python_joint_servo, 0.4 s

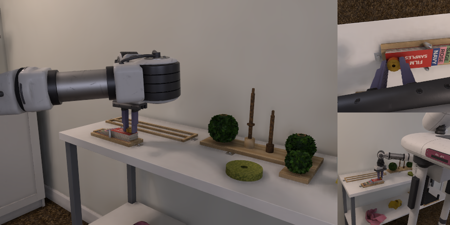R joints 49 93 -87 109 -86 92 -127, 709 45 832, -1 0 -100, -12 99 0, 25. Torso joints 539. Base. Camera 46 -623 1105, 78 59 -23, 61 -80 0
arm.servo_j([0.862, 1.619, -1.510, 1.906, -1.495, 1.614, -2.211])
arm.gripper.move(0.025)
torso.move(0.539)
base.move(0.000, 0.000, 0.000)

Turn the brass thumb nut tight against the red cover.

arm.servo_j([0.860, 1.629, -1.519, 1.901, -1.487, 1.606, -1.442])
arm.gripper.move(0.000)
